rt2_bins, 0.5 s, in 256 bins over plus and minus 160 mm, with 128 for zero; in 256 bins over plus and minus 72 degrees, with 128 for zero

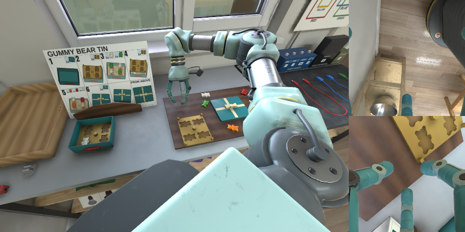R 433 -349 88, -42 21 -88, -5 97 25, 42, tips 0 -29 147, 25 14 147, -25 15 147. L 223 430 169, 0 0 -100, 30 -95 0, 142, tips 0 82 147, 71 -41 147, -71 -41 147. Base. Head -37 50. Camera 85 -46 526, 51 -39 -77, -61 -80 0

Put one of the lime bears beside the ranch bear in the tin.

0 108 43 115 128 131 151 180 128 128 128 128 128 128 128 128 128 128 128 128 128 128 128 0 128 128 128 128 128 128 128 128 128 128 128 128 128 128
